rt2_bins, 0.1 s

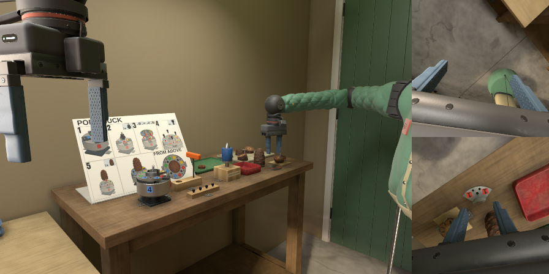R 526 -451 87, -1 0 -100, 74 68 0, 45. L 704 565 296, 0 0 -100, 0 -100 0, 110. Base. Camera 447 827 350, 30 -94 -16, -95 -30 -1

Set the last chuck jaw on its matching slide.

0 128 128 123 128 128 128 152 128 128 128 128 128 128 0 128 128 128
